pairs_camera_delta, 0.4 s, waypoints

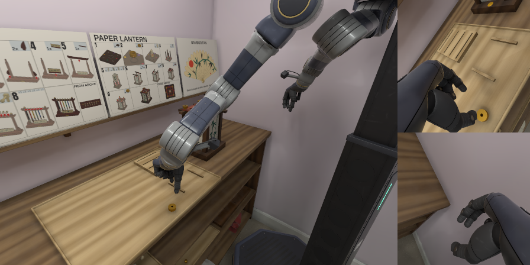R 449 -126 983, -3 91 42, 3 -42 91, 34, tips 15 23 125, 24 71 126, 6 71 125, -10 40 67, -21 39 60. L -78 160 613, -2 91 42, 40 39 -83, 22, tips 15 -21 124, 15 -72 125, 6 -44 74, -10 -40 66, -21 -39 59. Base. Camera 498, 3 -91 -41

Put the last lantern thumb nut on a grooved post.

R: position x=+0 y=+0 z=+1 rotation rx=-0.2 ry=+0.3 rz=+0.1 grip=+1 thumb thumb_x=+0 thumb_y=+0 thumb_z=+0 index index_x=+0 index_y=+0 index_z=+0 middle middle_x=+0 middle_y=+0 middle_z=+0 ring ring_x=+0 ring_y=+0 ring_z=+0 little little_x=+0 little_y=+0 little_z=-1 | L: position x=-9 y=+44 z=+0 rotation rx=+0.0 ry=+0.8 rz=+1.1 thumb thumb_x=+0 thumb_y=+1 thumb_z=+0 index index_x=+0 index_y=+1 index_z=+0 middle middle_x=+1 middle_y=+0 middle_z=-1 ring ring_x=+0 ring_y=+0 ring_z=+0 little little_x=+0 little_y=+0 little_z=-1 | base forward=+0 left=+0 turn_left=+0.0
